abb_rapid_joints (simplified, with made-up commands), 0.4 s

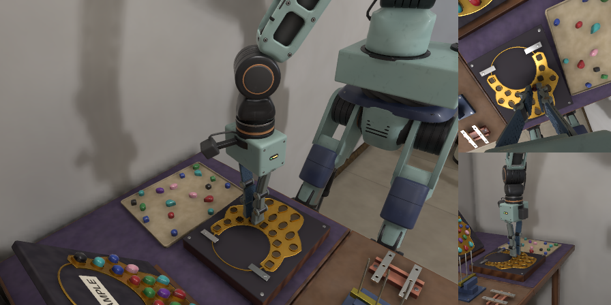R joints -18 52 -30 110 48 32 -35, 482 -49 58, 0 0 -100, -17 -98 0, 12. Torso joints 352. Base. Camera 843 246 494, -60 -59 -54, -69 72 -3
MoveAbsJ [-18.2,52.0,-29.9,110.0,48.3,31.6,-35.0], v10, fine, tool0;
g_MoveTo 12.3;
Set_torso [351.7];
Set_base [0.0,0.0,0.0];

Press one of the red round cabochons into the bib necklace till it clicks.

MoveAbsJ [-17.5,53.0,-29.2,109.2,48.6,31.2,-35.4], v20, fine, tool0;
g_MoveTo 8.0;
Set_base [-0.1,0.2,0.0];
